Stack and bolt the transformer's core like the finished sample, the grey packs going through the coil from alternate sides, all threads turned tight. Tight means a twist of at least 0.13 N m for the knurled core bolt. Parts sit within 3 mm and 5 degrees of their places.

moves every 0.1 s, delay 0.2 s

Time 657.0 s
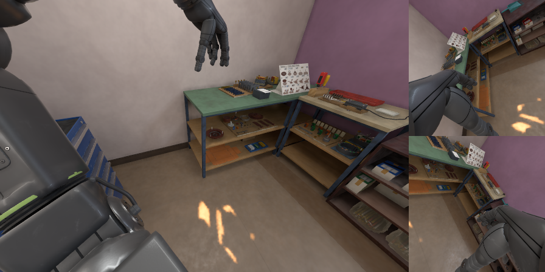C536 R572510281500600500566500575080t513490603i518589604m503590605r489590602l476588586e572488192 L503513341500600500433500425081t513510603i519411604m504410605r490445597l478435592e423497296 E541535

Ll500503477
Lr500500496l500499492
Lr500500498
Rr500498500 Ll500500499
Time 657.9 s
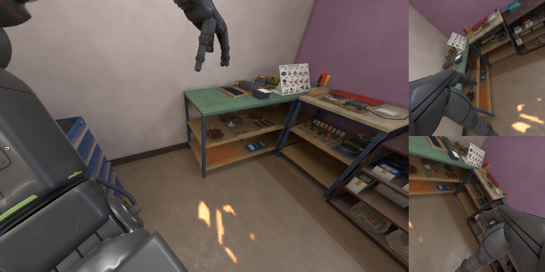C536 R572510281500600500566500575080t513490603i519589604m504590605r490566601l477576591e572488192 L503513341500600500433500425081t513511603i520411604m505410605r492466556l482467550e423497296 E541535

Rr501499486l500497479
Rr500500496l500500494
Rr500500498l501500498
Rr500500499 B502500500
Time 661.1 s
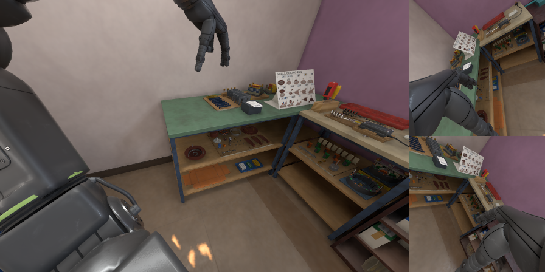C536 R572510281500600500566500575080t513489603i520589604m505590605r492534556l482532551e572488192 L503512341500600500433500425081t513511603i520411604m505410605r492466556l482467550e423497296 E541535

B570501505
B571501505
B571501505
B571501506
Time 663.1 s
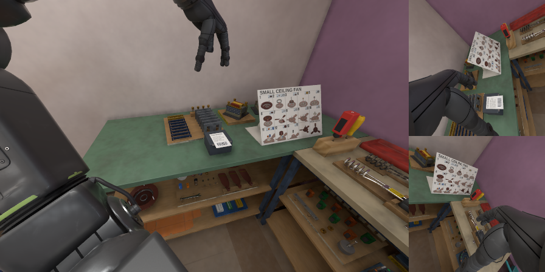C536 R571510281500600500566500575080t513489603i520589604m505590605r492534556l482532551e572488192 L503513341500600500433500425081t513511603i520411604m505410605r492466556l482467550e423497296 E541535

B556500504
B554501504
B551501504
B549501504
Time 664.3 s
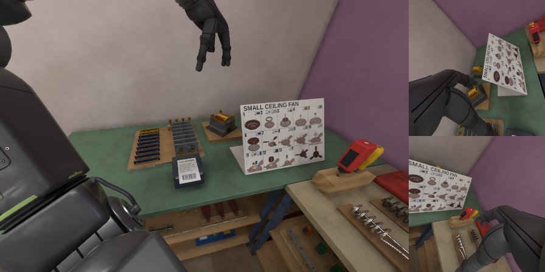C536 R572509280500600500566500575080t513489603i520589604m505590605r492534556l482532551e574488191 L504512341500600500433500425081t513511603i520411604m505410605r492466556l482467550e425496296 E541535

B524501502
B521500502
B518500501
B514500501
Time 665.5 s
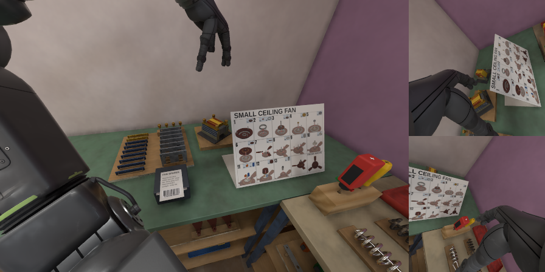C536 R572509280500600500566500575080t513489603i520589604m505590605r492534556l482532551e574488191 L504512341500600500433500425081t513511603i520411604m505410605r492466556l482467550e425496296 E541535

hold
B505500494
B515500480
B529500462
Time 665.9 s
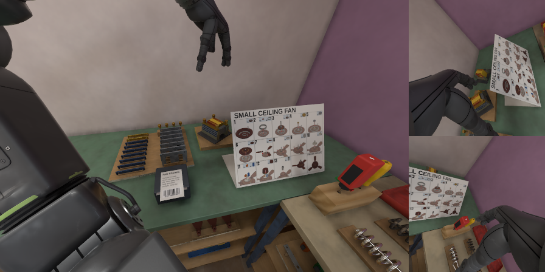C536 R572509280500600500566500575080t513489603i520589604m505590605r492534556l482532551e574488191 L504512341500600500433500425081t513511603i520411604m505410605r492466556l482467550e425496296 E541535

B540499446
B548499436
B551498432
B549498434
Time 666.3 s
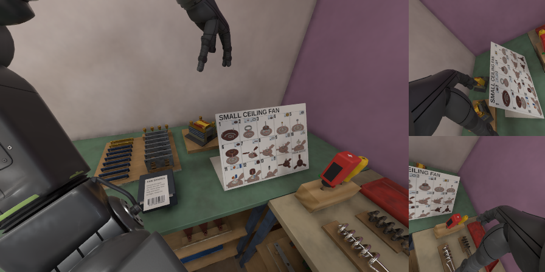C536 R573509281500600500566500575080t513489603i520589604m505590605r492534556l482532551e576488193 L504512341500600500433500425081t513511603i520411604m505410605r492466556l482467550e427496298 E541535

B542498443
B531499457
B518500475
hold
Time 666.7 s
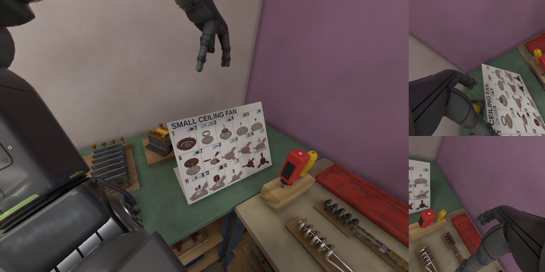C536 R572510281500600500566500575080t513489603i520589604m505590605r492534556l482532551e573488193 L504513342500600500433500425081t513511603i520411604m505410605r492466556l482467550e424497297 E541535

hold
hold
hold
hold
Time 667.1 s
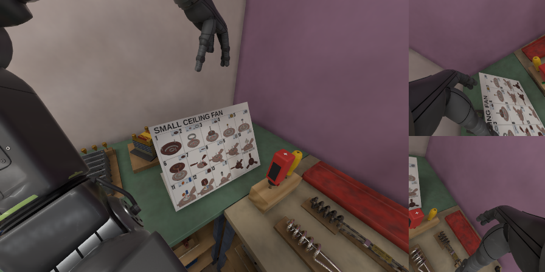C536 R572509281500600500566500575080t513489603i520589604m505590605r492534556l482532551e573488193 L503512341500600500433500425081t513511603i520411604m505410605r492466556l482467550e424497297 E541535

hold
hold
hold
L498503503499499498500t500495501i500508501m500505500
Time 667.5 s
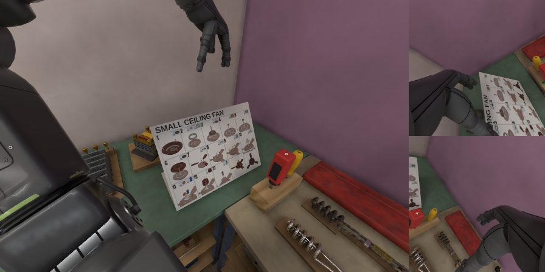C536 R572510282500600500566500575080t513489603i520589604m505590605r492534556l482532551e574488194 L504513342500600500433500425081t513511603i520411604m505410605r492466556l482467550e425497298 E541535

L496507507497497496500t500490501i500513501m500511500
L491511511494495493500t500489501i500514501m500512500
L486514513492493491500t500487500i500511500m500512500
R501501501 L480517515491491488500t500488500i500511500m500512500
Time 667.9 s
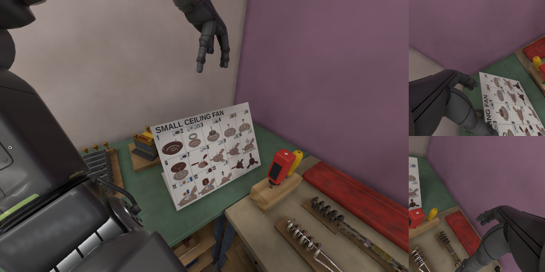C536 R572510281500600500566500575080t513489603i520589604m505590605r492534556l482532551e574488194 L503513343502600499434500425076t513506604i520419605m505416605r492466556l482467550e424498299 E541535

L477519518490489486500t500488500i500511500m500512500
L474521521488488485500t500487500i500511500m500512500
L473522523487488485500i500505500m500505500
L472523524487487485500t500497500i500504500m500505500
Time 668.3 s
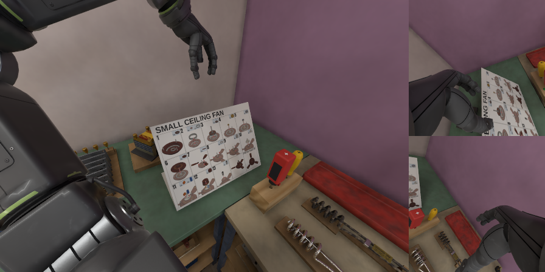C536 R572510281500600500566500575080t513489603i520589604m505590605r492534556l482532551e574488194 L497518347516598490442501419046t513491605i520433606m505431605r492466556l482467550e416505301 E541535

L472524524487487485500t500497500m500503500e473539505
L472524524487487485500t500494499i500505499m500505499r500500499e476532497
L472523524487487485500t500499500i500500499m500502500r500499500e479528493
L471523525487487486500t499500500i500499500r500499500e481527493
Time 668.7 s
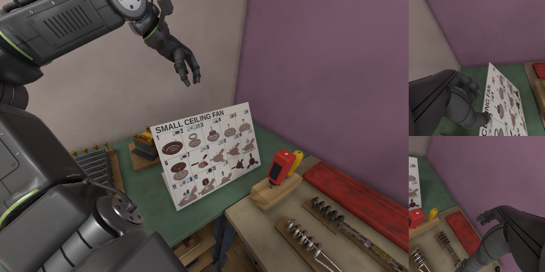C536 R572510282500600500566500575080t513489603i520589604m505590605r492534556l482532551e574488194 L488525354536591479454497411031t513483605i520440606m505439605r492466556l482467550e407518305 E541535

L471524526487487486500t500502500r500500501e482528493
L470525527487487486500
L469525527486486486500
L469525528486486486500
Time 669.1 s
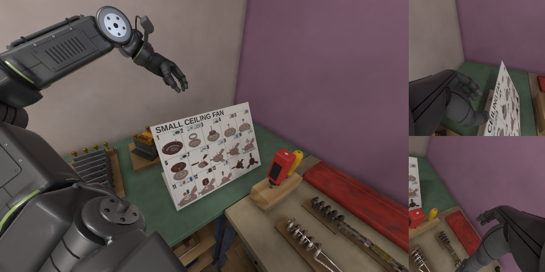C536 R572510282500600500566500575080t513489603i520589604m505590605r492534556l482532551e574488194 L480532361553581473465491407027t512481604i520441605m505441605r492466555l482467550e401528304 E541535

L469525529486486486500
L470526530487487486500
L470527531486487486500
L471528532486487486500
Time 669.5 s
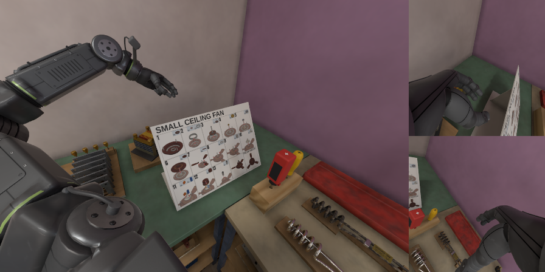C536 R572510282500600500566500575080t513489603i520589604m505590605r492534556l482532551e574488194 L470539370570565470478480405028t513481604i520440605m505441605r492466556l482467550e397535302 E541535

L472529533486487487500
L474531535486487487500
L476532537486487487500
L479534539485487486500
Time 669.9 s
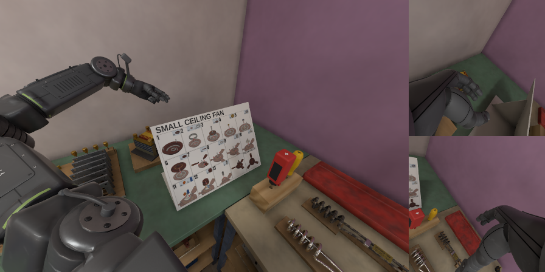C536 R572510282500600500566500575080t513489603i520589604m505590605r492534556l482532551e574488194 L458549382585544473489465407028t513481604i520440605m505441605r492466556l482467550e396540304 E541535

L483535541484487487500
L488536543484487487500
L495538545483488489500
L504538545482488490500
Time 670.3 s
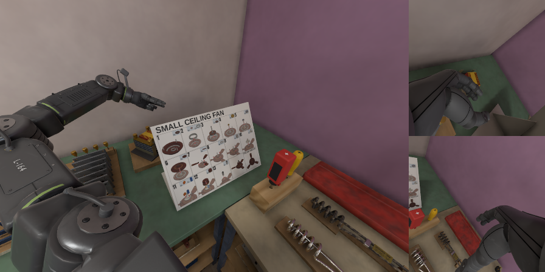C536 R572510282500600500566500575080t513489603i520589604m505590605r492534556l482532551e574488194 L451558394594528479494453412028t513481604i520440605m505441605r492466556l482467550e399546310 E541535

L513538544481488492500
L521535539480487494500
L526532534480486496500
L528527528480486498500
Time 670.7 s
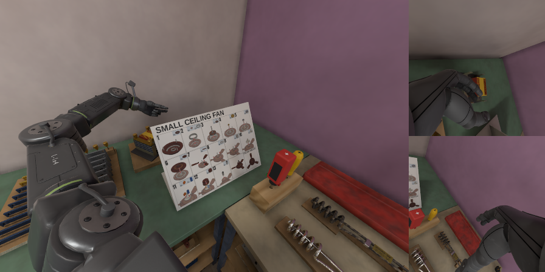C536 R572510281500600500566500575080t513489603i520589604m505590605r492534556l482532551e574488194 L450572411599510490499434425028t513481604i520440605m505441605r492466556l482467550e407555322 E541535

L528523522480486499500
L525518516480486500500
L522516511480486500500
L518514507480486501500
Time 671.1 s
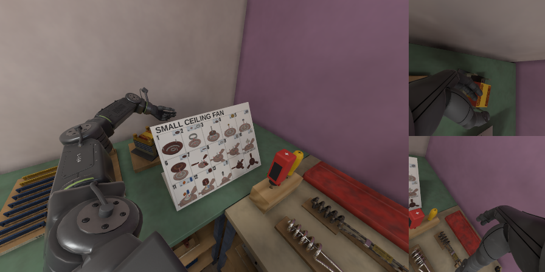C536 R572510281500600500566500575080t513489603i520589604m505590605r492534556l482532551e574488194 L457580420600505502505420440028t513481604i520440605m505441605r492466556l482467550e417562331 E541535

L514513504480486500500
L510511502480486500500
L506511500480486500500
L503510499481486500500
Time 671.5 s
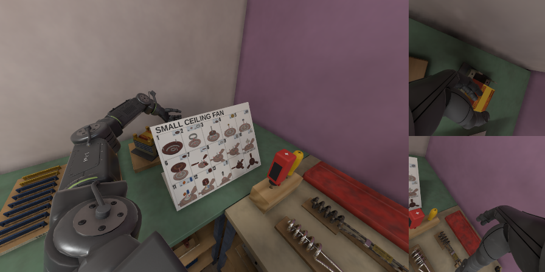C536 R572510281500600500566500575080t513489603i520589604m505590605r492534556l482532551e574488194 L464586424598507516513408462028t513481604i520440605m505441605r492466556l482467550e420563333 E541535

L501509498482487499500
L499508497484489499500
L498507497486491499500
L498505498489494500500
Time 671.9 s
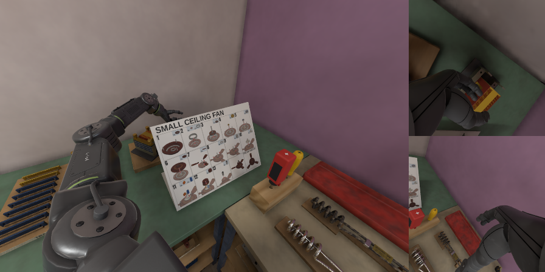C536 R572510281500600500566500575080t513489603i520589604m505590605r492534556l482532551e574488194 L466590425594513531517402489028t513481604i520440605m505441605r492466556l482467550e421563333 E541535

L499504499492496500500
hold
L501501500498499500500
hold
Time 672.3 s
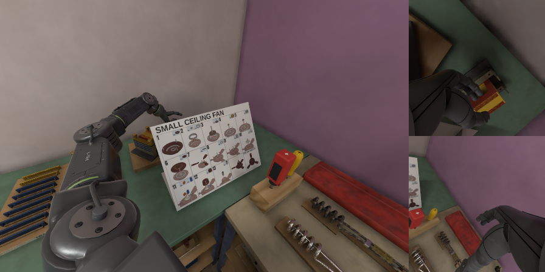C536 R572510281500600500566500575080t513489603i520589604m505590605r492534556l482532551e574488194 L464592424591516537516401504028t513481604i520440605m505441605r492466556l482467550e421563334 E541535

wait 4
L502501501
hold
hold
L502501501
hold
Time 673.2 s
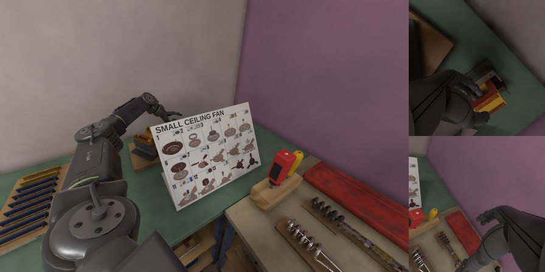C536 R572510281500600500566500575080t513489603i520589604m505590605r492534556l482532551e574488194 L464592424591517538516402507028t513481604i520440605m505441605r492466556l482467550e422563334 E541535

hold
L503507501
L505514501500499500500
L508523502
L509526502
L508525502
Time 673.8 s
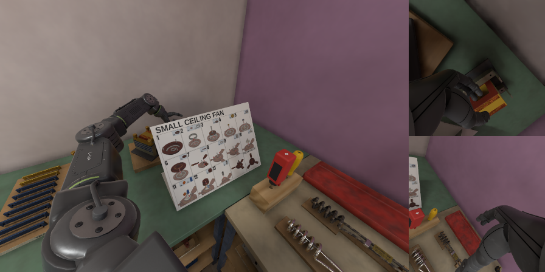C536 R572510281500600500566500575080t513489603i520589604m505590605r492534556l482532551e574488194 L465594424591517538516402507028t513481604i520440605m505441605r492466556l482467550e422563334 E541535

L507520502
L504513501
hold
hold
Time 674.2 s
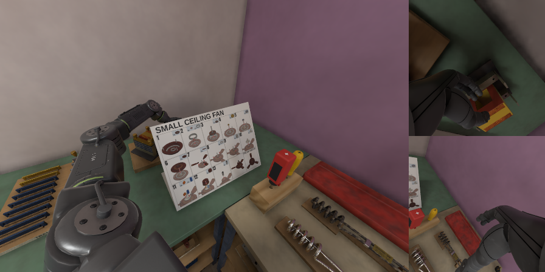C536 R572510281500600500566500575080t513489603i520589604m505590605r492534556l482532551e574488194 L467602425591517539516401507028t513481604i520440605m505441605r492466556l482467550e423566335 E541535

hold
L506500502
L511499503
L514499504
